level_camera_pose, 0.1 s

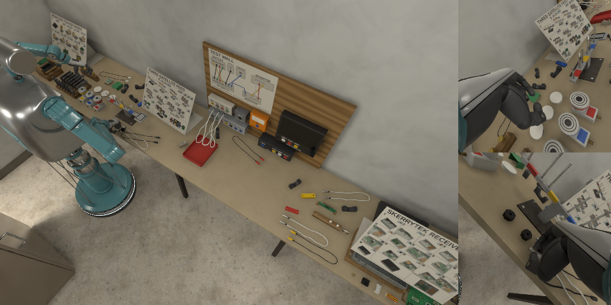R -742 1408 1068, 5 100 -1, 44 -1 90, 0, tips 18 36 105, 19 56 107, 6 44 63. L -957 1220 1381, 12 97 -23, -88 -1 -47, 10, tips 18 -29 106, 17 -66 108, 7 -43 74. Base. Camera 1418, 0 84 54, 100 -1 0
R315852517505600499544499590000t500500500i500500500m500500500 L261805595512597477412499453010t500500500i500500500m500500500 B500500500

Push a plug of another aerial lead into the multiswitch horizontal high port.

R316845517499600499539501592000t502517490i504483489 L261805595512597477412499453011
